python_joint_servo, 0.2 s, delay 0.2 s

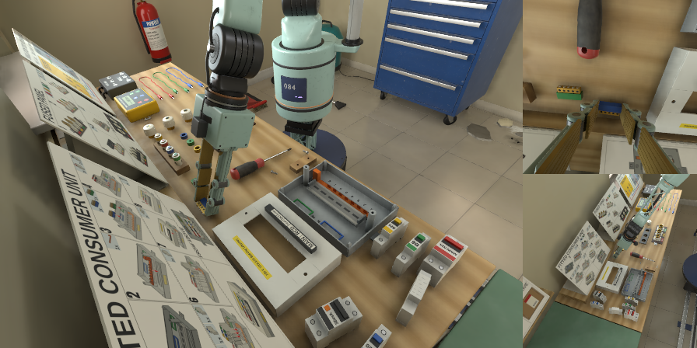R joints -11 44 101 -46 21 82, 935 93 34, 38 -19 -91, 48 88 2, 48. Torso joints 41. Base. Camera 1275 465 534, -63 -39 -67, -44 89 -10
arm.servo_j([-0.199, 0.776, 1.758, -0.810, 0.362, 1.428])
arm.gripper.move(0.048)
torso.move(0.041)
base.move(0.000, 0.000, 0.000)

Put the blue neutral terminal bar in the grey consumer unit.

arm.servo_j([-0.298, 0.873, 1.501, -0.606, 0.842, 1.951])
arm.gripper.move(0.036)
